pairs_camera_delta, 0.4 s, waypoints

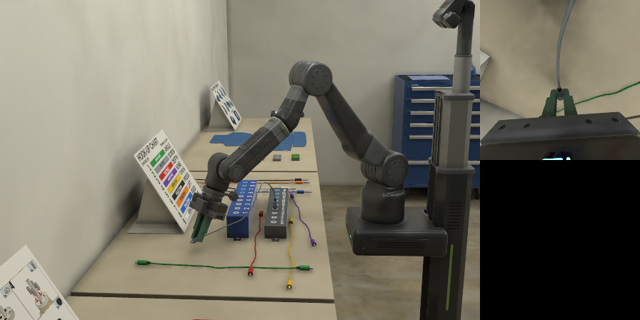R -126 229 1683, -34 94 3, 72 28 -64, 12. Base. Camera 1487, -2 -97 -25

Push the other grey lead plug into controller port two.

position x=+10 y=-32 z=+19 rotation rx=+29.4 ry=-24.2 rz=-17.2 grip=-12 | base forward=+0 left=+0 turn_left=+0.0
